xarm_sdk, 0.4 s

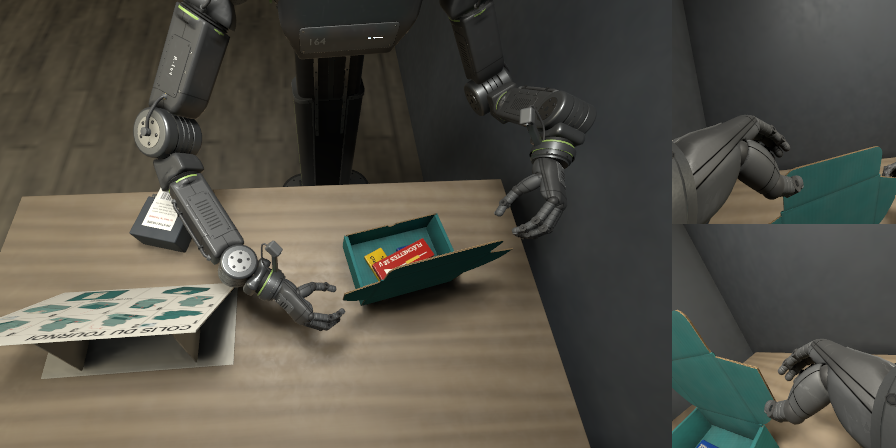R 586 -94 176, -8 89 -44, 99 13 7, 36, tips 13 15 104, 18 64 105, 3 64 105, -11 64 102, -23 66 92. L 530 212 342, 33 -67 -67, -93 -12 -34, 35, tips 13 -16 104, 17 -63 105, 3 -63 105, -10 -64 102, -23 -65 92. Base. Camera 718 -141 829, -41 11 -90, 16 99 4
right.set_servo_cartesian([585.7, -94.3, 176.5, 170.7, -63.5, 105.6])
right.set_gripper_position(380)
right.move_thumb(12.7, 15.0, 104.2)
right.move_index(17.6, 63.6, 105.3)
right.move_middle(3.4, 63.7, 105.0)
right.move_ring(-10.5, 64.0, 102.0)
right.move_little(-23.0, 65.8, 91.6)
left.set_servo_cartesian([530.0, 212.4, 341.7, -152.9, -41.5, -101.5])
left.set_gripper_position(366)
left.move_thumb(12.9, -15.6, 104.4)
left.move_index(17.3, -62.9, 105.2)
left.move_middle(3.3, -63.0, 105.1)
left.move_ring(-10.5, -64.2, 102.4)
left.move_little(-23.0, -65.4, 91.7)
base.move(0.0, 0.0, 0.0)

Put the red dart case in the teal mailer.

right.set_servo_cartesian([582.5, -84.4, 168.9, 170.7, -64.0, 105.2])
right.set_gripper_position(357)
right.move_thumb(12.7, 17.0, 104.2)
right.move_index(17.7, 61.6, 105.3)
right.move_middle(3.4, 61.7, 105.0)
right.move_ring(-10.5, 62.0, 102.0)
right.move_little(-23.0, 62.8, 91.6)
left.set_servo_cartesian([537.0, 197.9, 330.0, -153.0, -41.5, -102.0])
left.set_gripper_position(342)
left.move_thumb(12.8, -17.6, 104.4)
left.move_index(17.3, -60.9, 105.2)
left.move_middle(3.3, -61.0, 105.1)
left.move_ring(-10.5, -61.1, 102.4)
left.move_little(-23.0, -63.5, 91.7)
base.move(0.0, -0.1, 0.0)
